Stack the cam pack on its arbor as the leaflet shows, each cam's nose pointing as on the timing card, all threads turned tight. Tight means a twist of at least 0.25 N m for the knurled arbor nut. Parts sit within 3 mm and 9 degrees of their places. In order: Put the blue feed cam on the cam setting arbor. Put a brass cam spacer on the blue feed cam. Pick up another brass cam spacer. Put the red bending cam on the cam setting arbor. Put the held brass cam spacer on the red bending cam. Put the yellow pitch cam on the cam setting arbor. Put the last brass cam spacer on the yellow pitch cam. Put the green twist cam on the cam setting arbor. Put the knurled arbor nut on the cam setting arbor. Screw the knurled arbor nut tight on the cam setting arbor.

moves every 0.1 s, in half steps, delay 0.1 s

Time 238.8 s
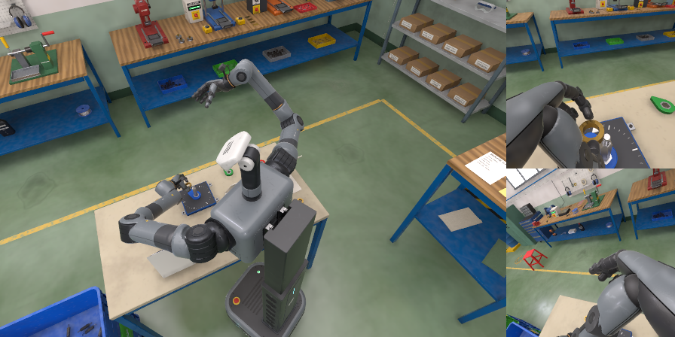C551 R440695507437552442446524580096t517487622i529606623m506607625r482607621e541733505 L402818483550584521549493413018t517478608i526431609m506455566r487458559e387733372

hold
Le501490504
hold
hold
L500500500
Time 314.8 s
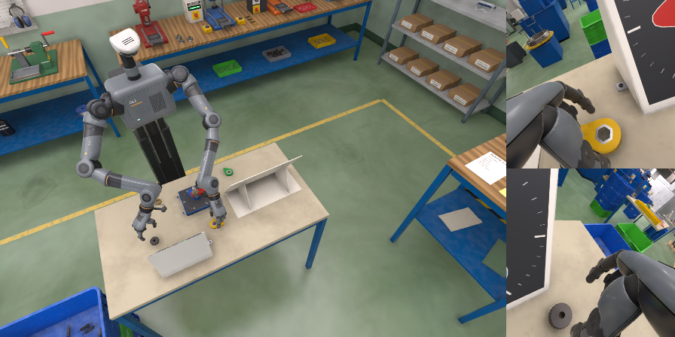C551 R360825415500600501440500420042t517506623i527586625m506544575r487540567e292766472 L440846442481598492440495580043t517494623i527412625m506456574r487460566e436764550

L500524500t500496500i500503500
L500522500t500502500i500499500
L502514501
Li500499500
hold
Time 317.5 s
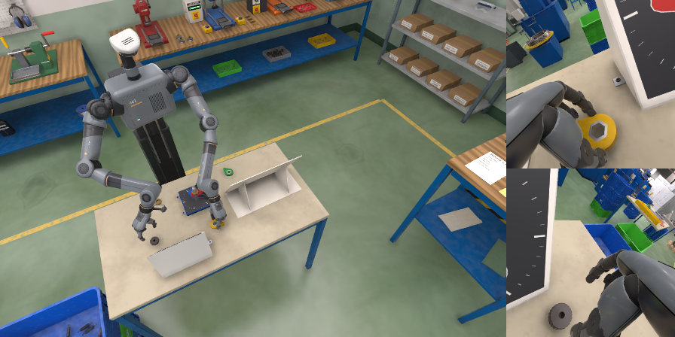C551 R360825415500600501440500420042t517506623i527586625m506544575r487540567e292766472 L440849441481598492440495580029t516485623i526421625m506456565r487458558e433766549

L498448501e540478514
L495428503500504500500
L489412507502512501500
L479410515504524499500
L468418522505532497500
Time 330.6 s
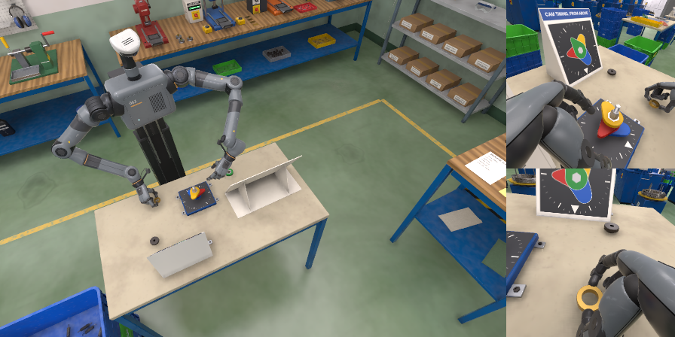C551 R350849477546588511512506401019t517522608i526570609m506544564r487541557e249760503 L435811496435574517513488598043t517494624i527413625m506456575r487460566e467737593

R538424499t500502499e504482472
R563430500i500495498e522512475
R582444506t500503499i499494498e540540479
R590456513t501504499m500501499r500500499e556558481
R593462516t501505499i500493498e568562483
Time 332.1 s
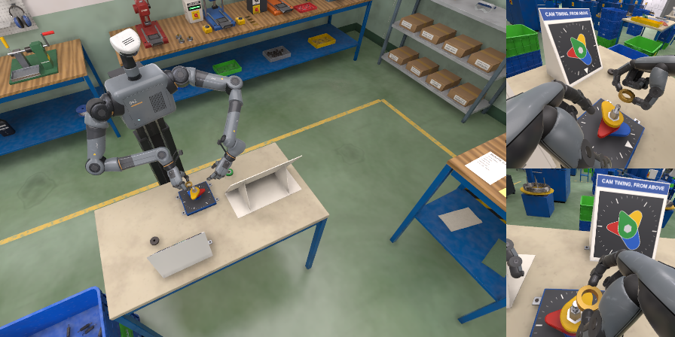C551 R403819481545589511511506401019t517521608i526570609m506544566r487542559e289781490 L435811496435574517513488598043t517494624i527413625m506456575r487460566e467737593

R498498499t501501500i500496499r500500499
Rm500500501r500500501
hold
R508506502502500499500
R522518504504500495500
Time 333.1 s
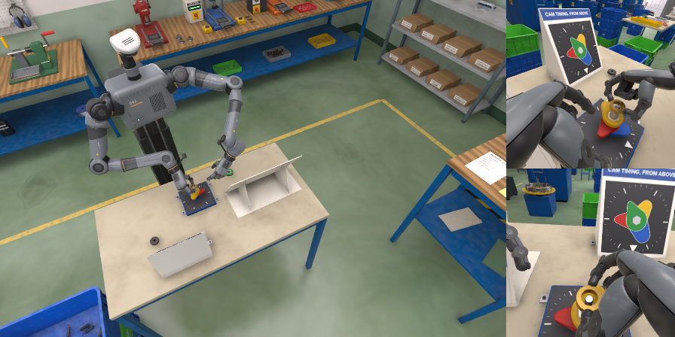C551 R408827482549586513512508401020t518521608i526570609m506544566r487542559e292783493 L435811496435574517513488598043t517494624i527413625m506456575r487460566e467737593

R498518501m500500501
R500516500501500498500t501502499r500499501
R500518500
R500518500
R501518498
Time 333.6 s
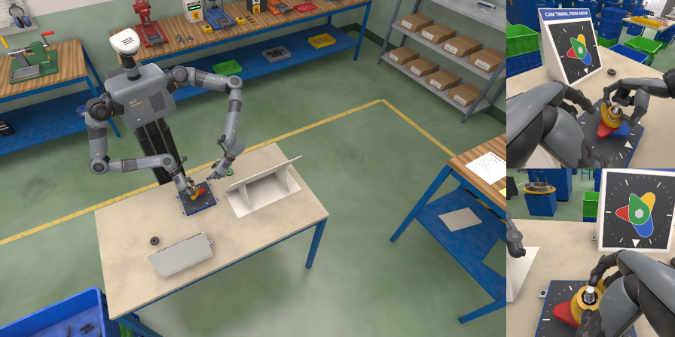C551 R408832482549586513512509401019t518521608i526570609m506544567r487542559e291783493 L435811496435574517513488598043t517494624i527413625m506456575r487460566e467737593

R501514498
hold
Ri500496498
Rt500503499i499495498m500500499r500501499
Rt500504499i499494498m500500498r500501498
R499502498499498502500t500502499i500497499m500500499r500500499 Li500501500
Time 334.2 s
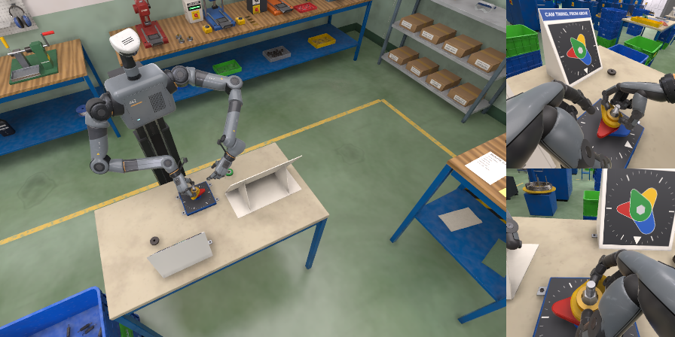C551 R408835482549586513512509401019t518521608i526570609m506544566r487542559e292783494 L435811496435574517513488598043t517494624i527413625m506456575r487460566e467737593

R499502498500496500500t500500501i500500501m500500501r500499501 Lt500494500i499506500m500500499r500500499
R501502498500496500500t500499500i500501500 Lt500499500i500501500m500499500r500500501
Rt500498500i500502500 Lt500493500i499507500m500500499r500500499
R500494500t500497500i500503500 L497498497499502496500t500502500i500498500m500500501r500500501
R498478501502504501500t500497500i501503500 L490492493502504488500i500498500
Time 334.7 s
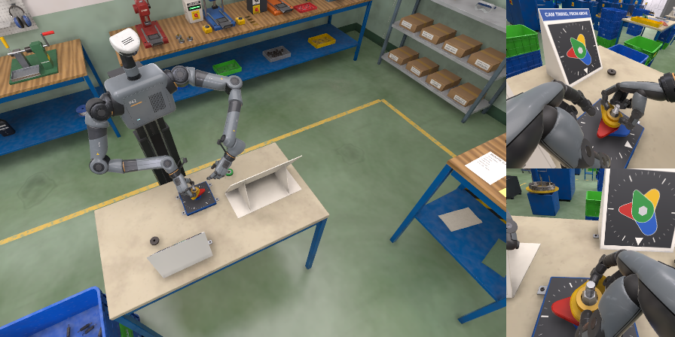C551 R408835482549586514514508401022t518519608i526571609m506544567r487541560e291783493 L435811496436575517513488598036t517490624i527418625m506456574r487460566e467737593

R490462499t500494500i501506500m500500503r500500503e492496493 L482486490504508480500t500503500
R480452498500502500500t499497500m500499505r500499505e481490488 L474482488504512472500
R466446490498504501500m500500506r500499505e471484487 L471480487504512466500
R449444476499506504500m500500505r500499504 L471480485503510463500
R440456455499512510500 L478486491499506462500
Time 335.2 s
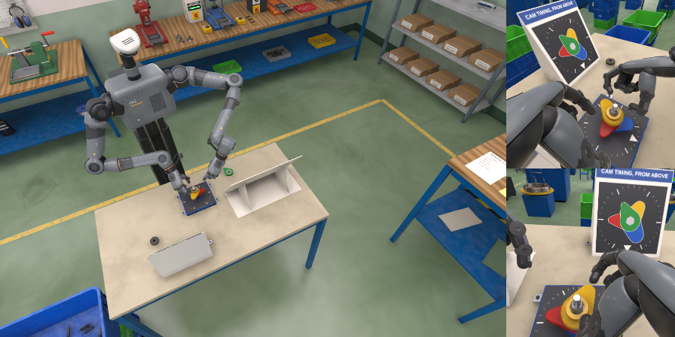C551 R402823481548587512510508401029t517515608i527578609m506544572r487540564e287781491 L430808494457587525518481597040t517493624i527415625m506456575r487460567e468731589

R441478432497520516500m500500502 L484492497494500463500
R446496417496526520500r500500501e491484483 L496502505486490469500
R449504412496528522500e501486477 L511514514480482477500
R452508410497530524500e508490480 L521522519477474485500
R452514410499530523500e513492483 L527526523477470493500
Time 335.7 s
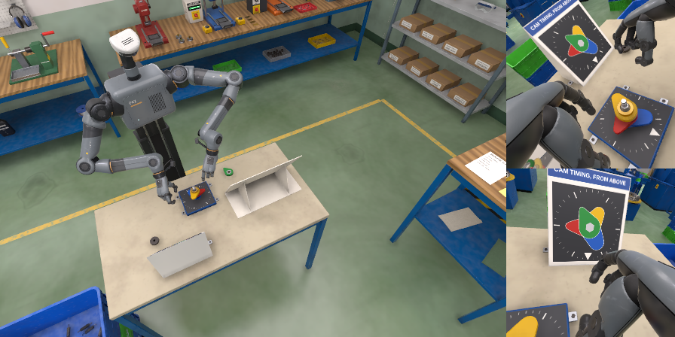C551 R384820457533594500485505401029t517515608i527578609m506544575r487540567e282776486 L430809495482598511502489599040t517493624i527415625m506456575r487460567e469729594

R450514410502530521500e516492482 L530528524478468497500
R448512409502530521500e516490480 L532530524480468502500
R449508407504528520500e519490479 L532530524480468504500
R446510409506528521500e520488477 L534530525480466504500
R449510412506528521500 L530528524481466507500
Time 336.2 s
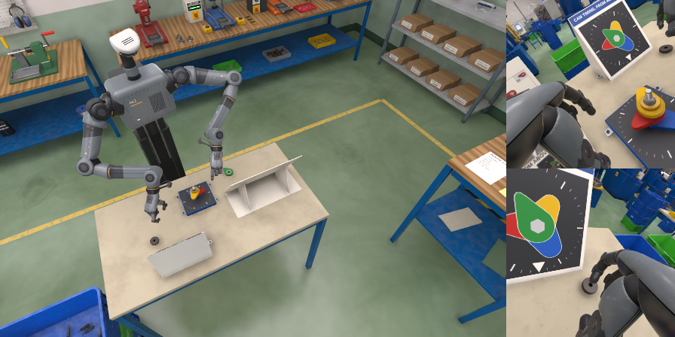C551 R371823435516599497460504408029t517515608i527578609m506544575r487540567e285773482 L437816500481597489475506597040t517493624i527415625m506456575r487460567e465738608

R455508415504528520500 L527524521483466507500
R463508428504524516500 L526522518484464506500
R472508446504516514500 L526522518484464506500
R483506468502510509500 L523520520484464506500
R491500487 L520516518484464506500
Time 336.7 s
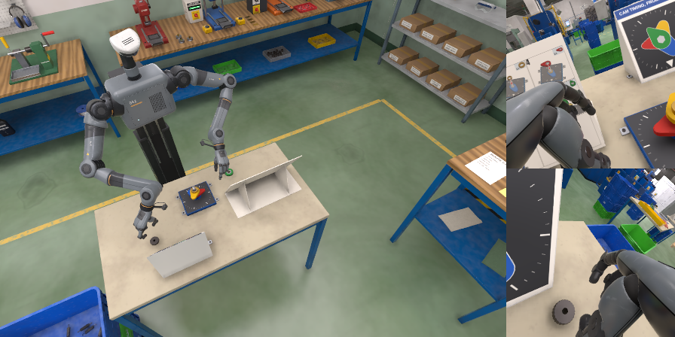C551 R361825416501600501442501419029t517515608i527578609m506544575r487540567e293771477 L444821504481593468446518582040t517493624i527415625m506456575r487460567e454752623

L516512515486462506500
R500498500500500500500 L515510513486462504500
L514506510486464504500
L512506510488464507500
L510506509488464507500e441542507
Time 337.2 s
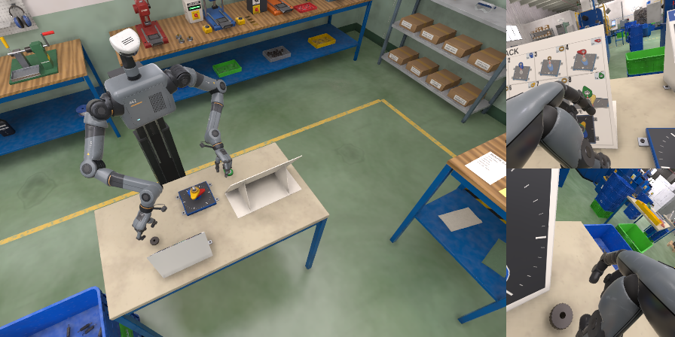C551 R360825415500600500441500420029t517515608i527578609m506544575r487540567e294771476 L449823508490587451421523556040t517493624i527415625m506456575r487460567e437767632

L506502508488464505500e443540502
L502498507490462505500e442538497
L500496506489462507500
L499496504489464507500
L499498504490464505500
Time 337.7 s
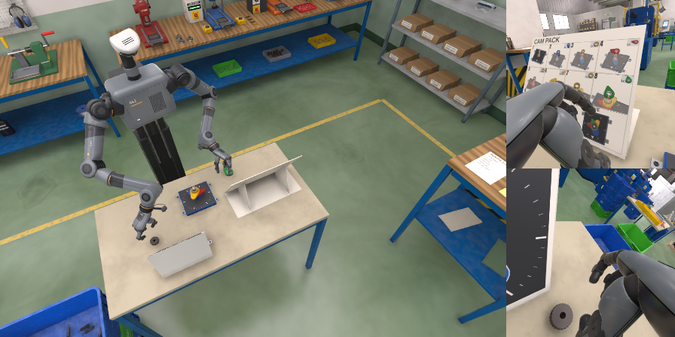C551 R360825415500600500441500420029t517515608i527578609m506544575r487540567e294771476 L450823509504580441405521523040t517493624i527415625m506456575r487460567e421777633

L500498506492462506500
L497500511493462508500e453524482
L495502515493464508500
L495504515493464508500
L495504515493464508500
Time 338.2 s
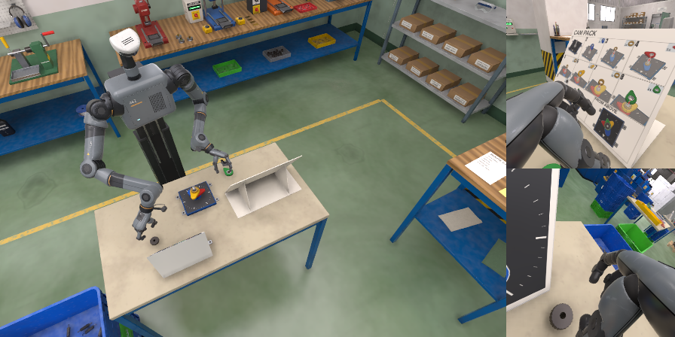C551 R360825415500600500441500420029t517515608i527578609m506544575r487540567e294771476 L450823512519577439402515488040t517493624i527415625m506456575r487460567e407784628

L494506519495462511500
L493512523497462511500
L491516529498464512500e462510480
L490520533498464512500
L492522535498464512500
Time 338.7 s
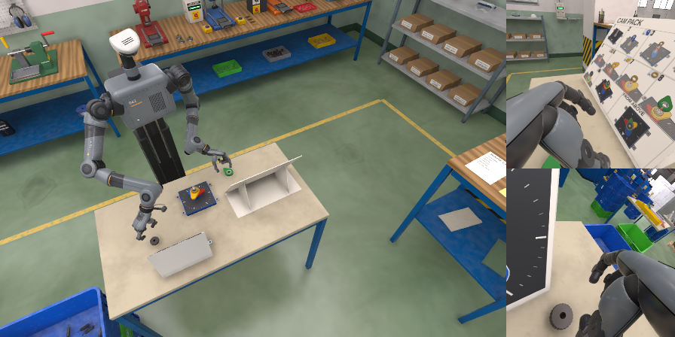C551 R360825415500600500441500420029t517515608i527578609m506544575r487540567e294771476 L449826519531577445411504454040t517493624i527415625m506456575r487460567e394788622

L490524539500464515500e473504486
L488530547504464516500e492502493
L489534549506466516500e501500498
L489534549504468514500e504500501
L491530543505474512500e496500501
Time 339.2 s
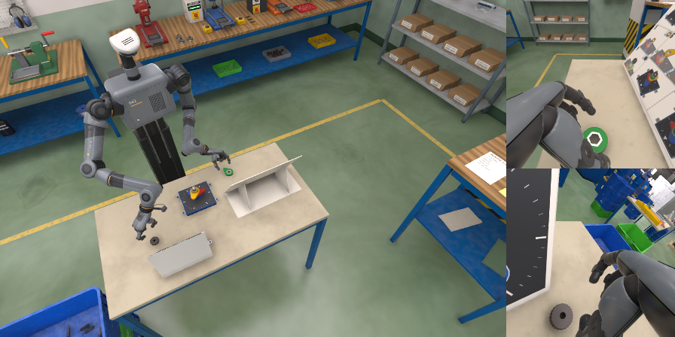C551 R360825415500600500441500420029t517515608i527578609m506544575r487540567e294771476 L446834531537582457431493428040t517493624i527415625m506456575r487460567e389789620

L492524533505480512500e486500498
L494514521502486507500
L497506510501494502500
hold
hold
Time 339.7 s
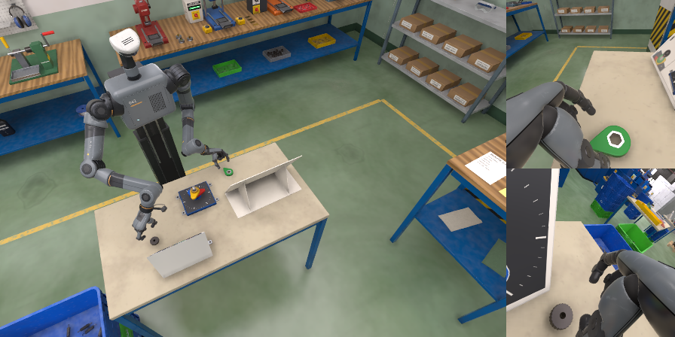C551 R360825415500600500441500420029t517515608i527578609m506544575r487540567e294771476 L444839538537586464442491419040t517493624i527415625m506456575r487460567e387789620

L516514490
L527530481
L527536479
L522534482500502500500
L514532488
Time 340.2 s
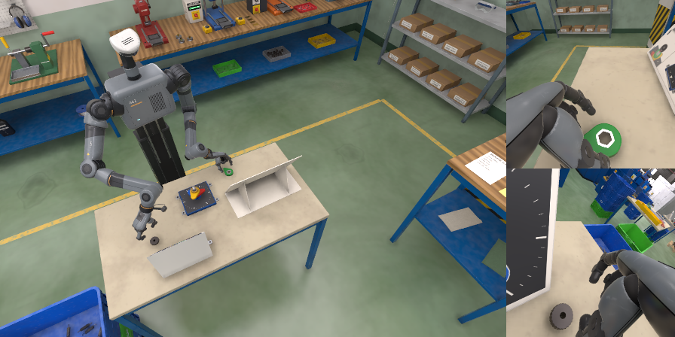C551 R360825415500600500441500420029t517515608i527578609m506544575r487540567e294771476 L449845534537586464442491419040t517493624i527415625m506456575r487460567e389790615

L507528496
L502526499
L500526500
L500516500
Li500499500
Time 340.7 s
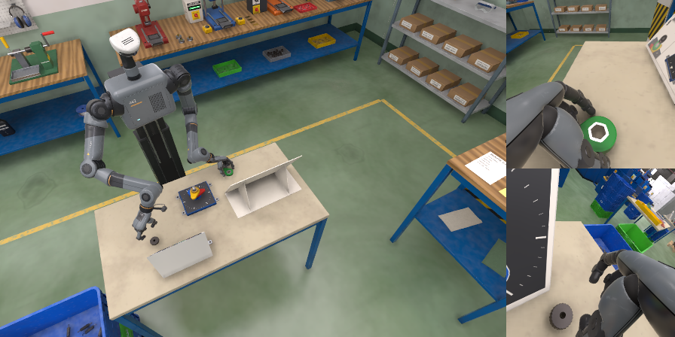C551 R360825415500600500441500420029t517515608i527578609m506544575r487540567e294771476 L451851533537585464441491420040t517493624i527415625m506456575r487460567e391791612

hold
L499508502
Lt500498500i500503500
Lt500497500i499505500
R500500500 Lt500497500
Lt500497500i499505500
hold
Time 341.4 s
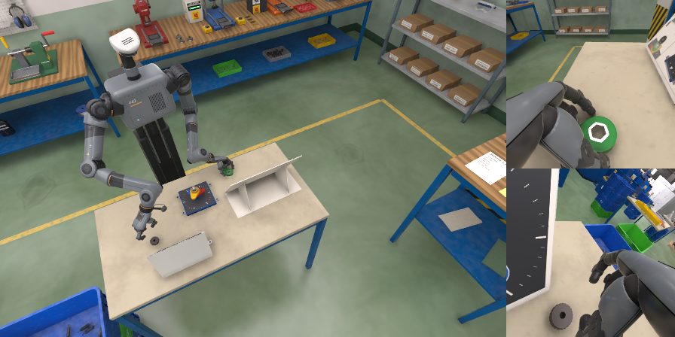C551 R360825415500600500441500419029t517515608i527578609m506544575r487540567e294771476 L451851533538585464441492420038t517491624i527416625m506456575r487460567e391791612

Lt500498500i499505500
Lt500497500
Lt500502500
hold
Lt500501500i500501500
Lt500492500i499509500m500500498r500500498
Lt501484499i499516499m500500497r500500497
Lt501480497i498521497
Lm500500497r500500497
Lt501481497i498520496m500500497r500500497
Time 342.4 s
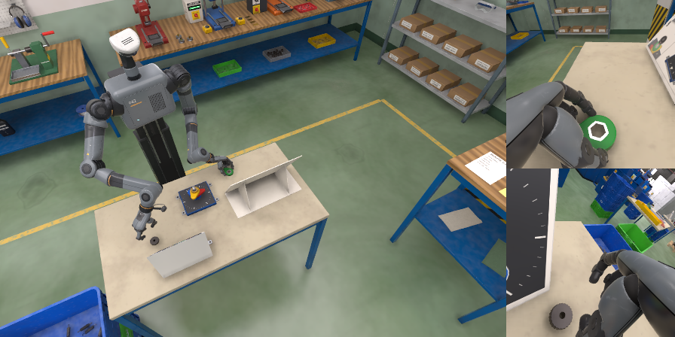C551 R360825415500600500441500420029t517515608i527578609m506544575r487540567e294771476 L451851533538585464441492420030t517485624i527420625m506456573r487460565e391791612

Li498520496m500500497
Lt502481497i498521496m500500497r500500497
Lm500500497
hold
L498506499m500500497r500499497
L498496499
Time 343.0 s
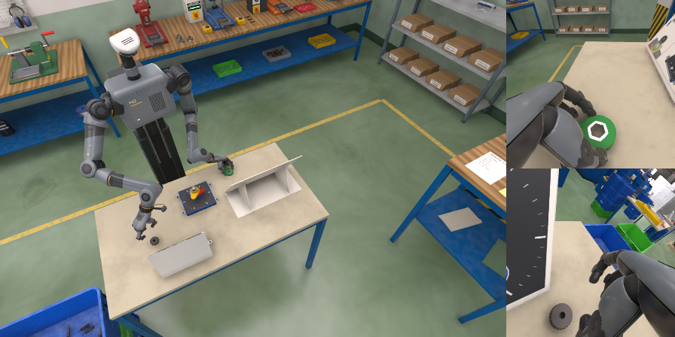C551 R360825415500600500441500420029t517515608i527578609m506544575r487540567e294771476 L451851533537585464441492420029t516484623i526421625m506456567r487459559e391791613

L498484499e505498506
L500464500m500499498r500499498
L499448498500502500500
L496432493500508500500
L496422486500516500500
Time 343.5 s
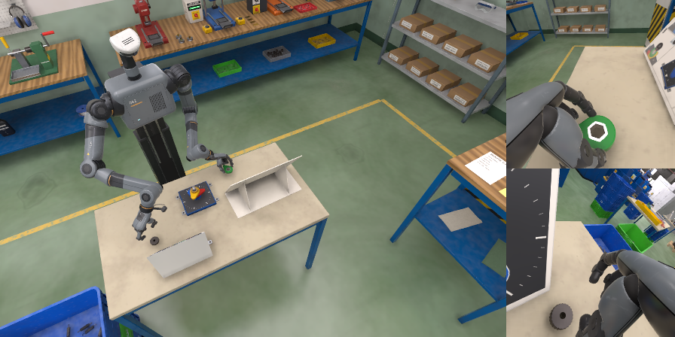C551 R360825415500600500441500420029t517515608i527578609m506544575r487540567e294771476 L450843533536586463440491420029t515484623i526421625m506455564r486458556e391791614

L495434475501526502500e519498514
L493454469501534502500t505481497r500499500
L491464466502538501500
L490466466502538501500
L489468467499538502500
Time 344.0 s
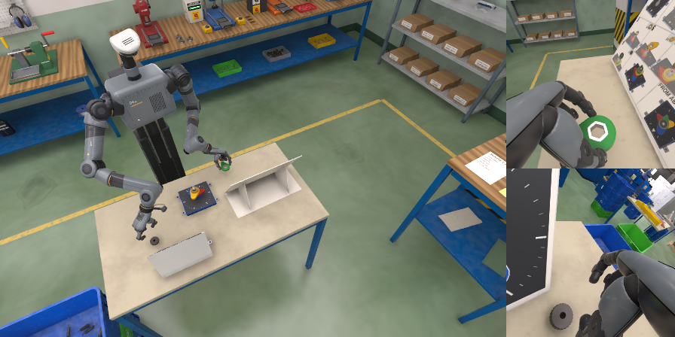C551 R360825415500600500441500420029t517515608i527578609m506544575r487540567e294771476 L448829525523587456420491440029t516485623i526421625m506455564r486457556e395790618

L488468469499538502500e533492516
L486472471500538500500e535490517
L485474473500538500500e533490514
L487476473500538500500
L485478473500538500500
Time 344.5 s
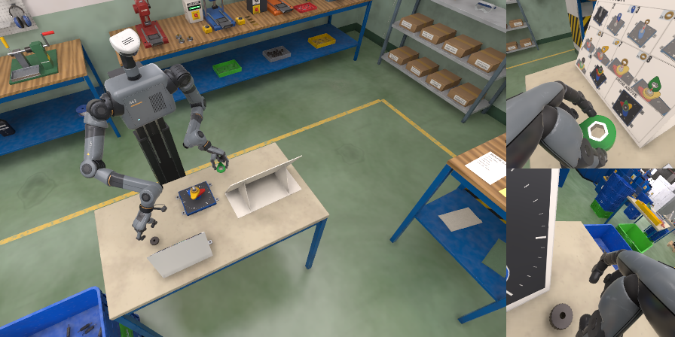C551 R360825415500600500441500420029t517515608i527578609m506544575r487540567e294771476 L444821516506587451404491472029t516485624i526421625m506455564r486457556e404788621

L483482474500538500500
L484482476500538500500
L484484476500538500500e539486510
L484484476498536499500e541484508
L484486478500536500500
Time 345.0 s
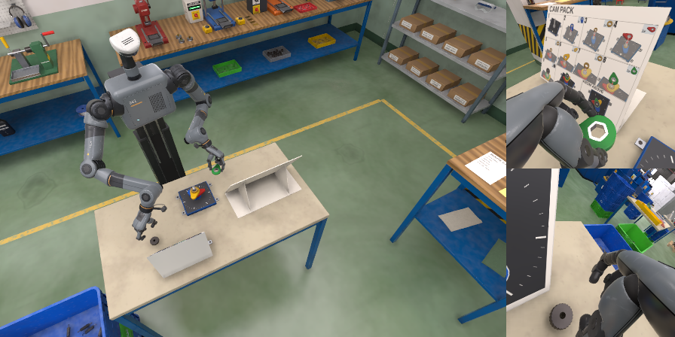C551 R360825415500600500441500420029t517515608i527578609m506544575r487540567e294771476 L439817509489587453401491507030t516485624i526421625m506455564r486457556e413785624

L484486478500538500500
L484488478500538500500
L484488478500538500500
L485488479499538502500
L485490479499538502500e550476492
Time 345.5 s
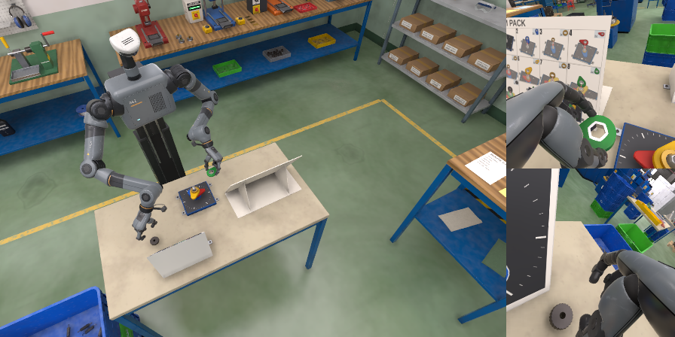C551 R360825415500600500441500420029t517515608i527578609m506544575r487540567e294771476 L434814503473588460409492542030t516485624i526421625m506455564r486457556e423781624

L485490481500538500500e553474489
L485490481502538501500
L487490481501536502500
L487492481499536502500
L487494481499538502500t505480497
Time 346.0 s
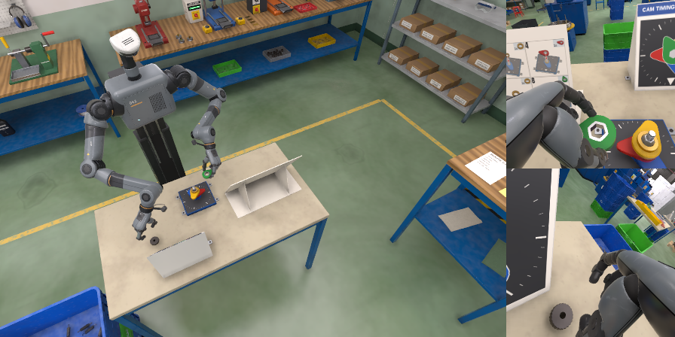C551 R360825415500600500441500420029t517515608i527578609m506544575r487540567e293771476 L430812498460588472430491570030t516485624i526421625m506455564r486457556e437775620

L487492481501538502500
L487492481501538502500
L487496481499538502500
L487496481499536502500
L485496481499536502500
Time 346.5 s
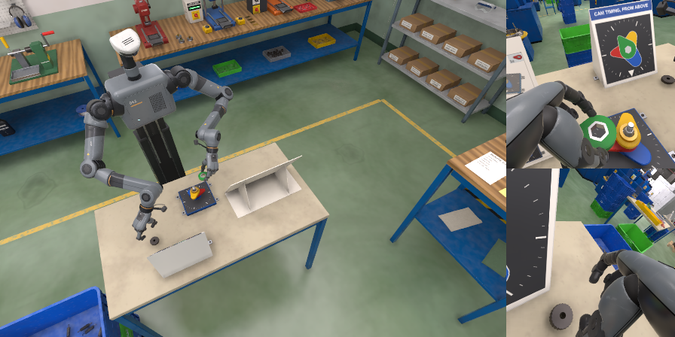C551 R360825415500600500441500420029t517515608i527578609m506544575r487540567e293771476 L425811493452587488459490591030t517485624i526421625m506455564r486457556e448767613

L485498479499538502500
L485500479499538502500
L486500477499538502500
L484502476499538502500
L484502476500536500500
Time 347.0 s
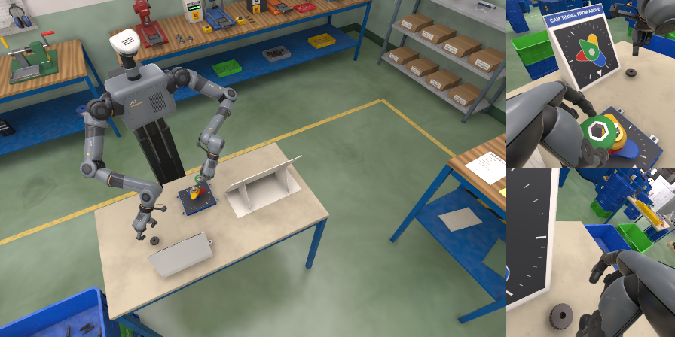C551 R360825415500600500441500420029t517515608i527578609m506544575r487540567e293771476 L421811488450586506494490599030t517485624i526421625m506455564r486457556e455762601

L482504478500536500500
L482504476498538501500
L482506476498538501500
L485508475498536499500
L484508476498532499500
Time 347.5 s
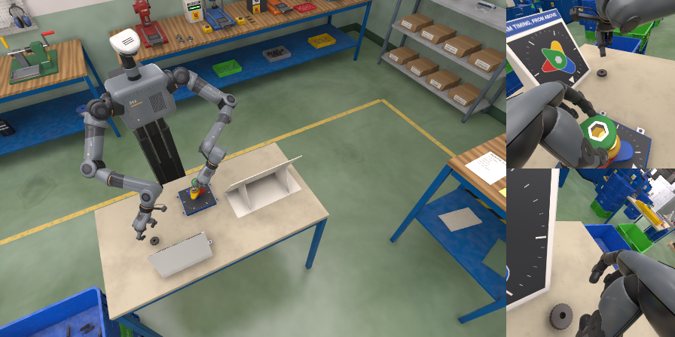C551 R360825415500600500441500420029t517515608i527578609m506544575r487540567e293771476 L416813482455586522529491595030t517485624i526421625m506455564r486457556e456761585

L487506481500526500500
L491504489500518500500
L495500494
L498498499498502499500
Lt502480496
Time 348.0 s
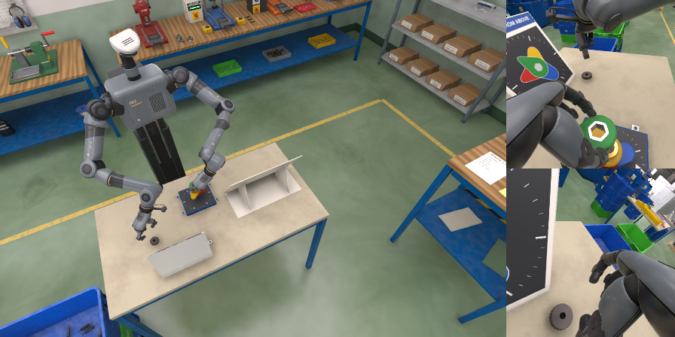C551 R360825415500600500441500420029t517515608i527578609m506544575r487540567e293771476 L414814478459586529545491589030t517485624i526421625m506455564r486457556e454761574

hold
L499500502
L491512510500504500500
L482524518499506502500
L485532514499506504500
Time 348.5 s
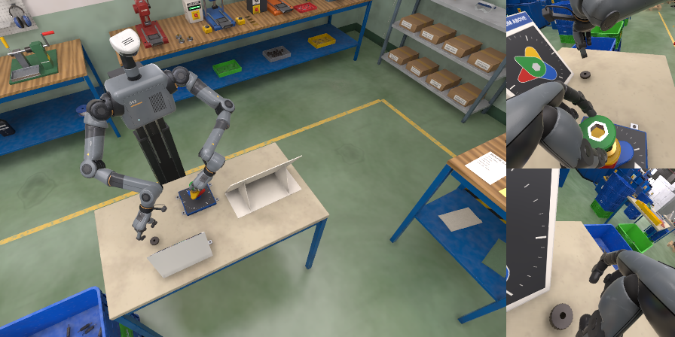C551 R360825415500600500441500420029t517515608i527578609m506544575r487540567e293771476 L412817480460586530547492588029t516485623i526421625m506455564r486457556e453762575

L491534508
L497532503
L498524501
L500518500
L500516500
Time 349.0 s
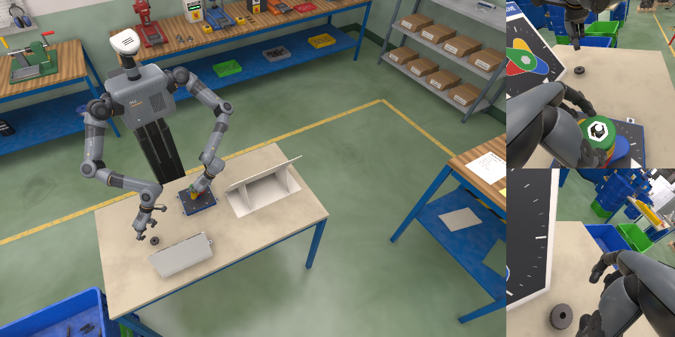C551 R360825415500600500441500420029t517515608i527578609m506544575r487540567e293771476 L411825481459586530548493587029t516485623i526421625m506455564r486457556e451765575

L500514500t505480497
L500514500
hold
hold
hold
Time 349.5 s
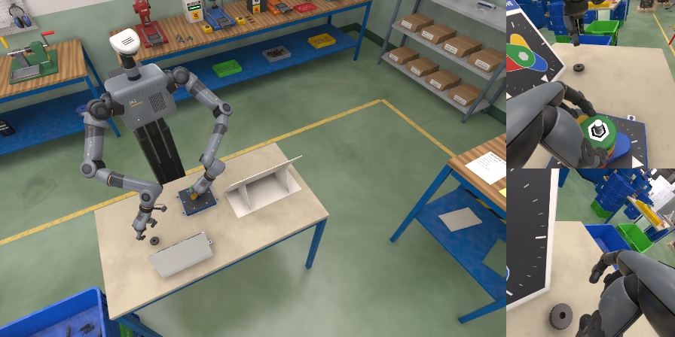C551 R360825415500600500441500420029t517515608i527578609m506544575r487540567e293771476 L411828481459586530548493587030t518485624i526422625m506455564r486457556e450766574

Rt500500501i500501502m500500501
Rt500496507i500507509m500501511
Rt500487513i501517514m500513533
Rt500477513i502522512m500544546
Rt500477507i501517506m500558537
Rm500545517
Ri500502500m500524502
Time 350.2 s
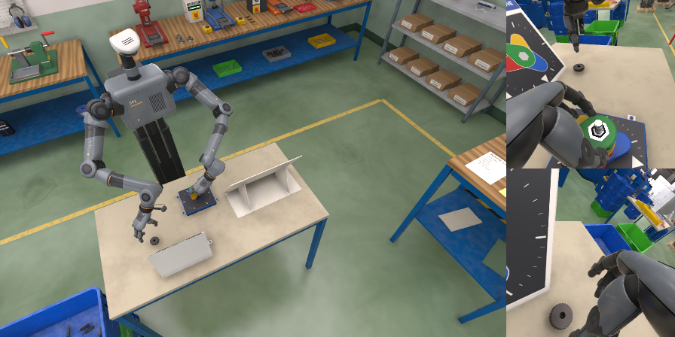C551 R360825415500600500441500420088t517491623i529603624m506590624r487540567e293771476 L411828481459586530548493587030t518485624i526421625m506455564r486457556e450766574

Ri500503499m500511499
Rt500499500m500507500 Lt502480496
hold
hold
Rt500511502i499491502m500494500 L502502501500498500500t501488498i499512498
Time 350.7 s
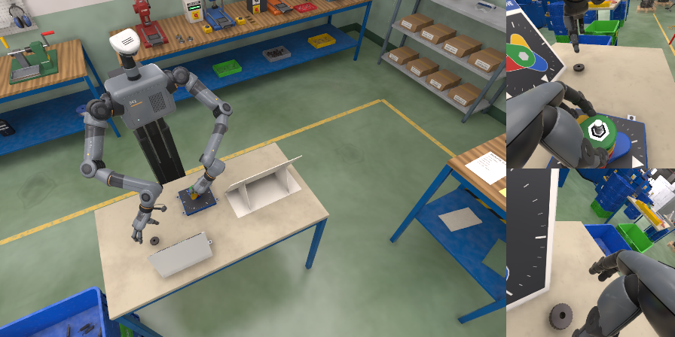C551 R360825415500600500441500420096t517487622i529606623m506607624r487540567e293771476 L411828481459586530548493587030t518485623i526421625m506455564r486457556e450766574

R502502501i499485502m500488500 L502502501500494500500t501498500i500502500
R502502501499500502500t500513501i499485501m500488500 Lt500501500i500499500
R502502501t500509500i499489500m500488500 L502500501t500501500i500499500
R499514502i500497500m500489500 L501486498500504500500t500502500i500498500e507488496
R499530504i500496500m500495500 L503470497500506500500t500503500i500498500
